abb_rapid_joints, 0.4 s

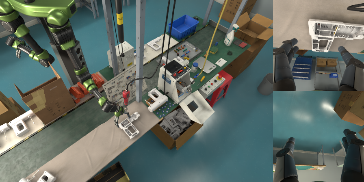R joints 92 -28 144 -42 -99 -91, -4 -460 994, -4 -31 -95, 99 -14 0, 126, tips 0 -75 146, 12 74 147, -12 74 147. L joints 59 15 76 -42 -72 -75, 316 741 849, 21 34 -92, -85 53 0, 110, tips 0 64 145, 12 -63 147, -12 -63 147. Torso joints 700. Base. Camera 931 1077 2251, -55 -19 -81, -33 94 0
T_ROB_R: MoveAbsJ [92.1,-28.2,143.7,-42.0,-99.3,-90.9], vmax, fine, tool0;
T_ROB_R: g_MoveTo 126.1;
T_ROB_R: Set_thumb [0.0,-74.9,145.6];
T_ROB_R: Set_index [11.5,73.7,146.7];
T_ROB_R: Set_middle [-11.5,73.7,146.7];
T_ROB_L: MoveAbsJ [58.6,15.0,75.6,-42.1,-72.4,-75.0], vmax, fine, tool0;
T_ROB_L: g_MoveTo 109.8;
T_ROB_L: Set_thumb [0.0,64.1,145.4];
T_ROB_L: Set_index [11.5,-62.9,146.6];
T_ROB_L: Set_middle [-11.5,-62.9,146.6];
Set_torso [699.6];
Set_base [0.0,0.0,0.0];

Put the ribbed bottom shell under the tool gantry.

T_ROB_R: MoveAbsJ [92.2,-28.0,143.6,-41.9,-99.2,-91.0], vmax, fine, tool0;
T_ROB_R: Set_thumb [0.0,-74.8,145.6];
T_ROB_R: Set_index [11.5,73.6,146.8];
T_ROB_R: Set_middle [-11.5,73.6,146.8];
T_ROB_L: MoveAbsJ [60.3,24.9,54.5,-45.1,-63.7,-68.1], vmax, fine, tool0;
T_ROB_L: g_MoveTo 109.9;
T_ROB_L: Set_thumb [0.0,64.3,145.3];
T_ROB_L: Set_index [11.5,-63.2,146.3];
T_ROB_L: Set_middle [-11.5,-63.2,146.3];
Set_base [0.1,0.1,0.0];
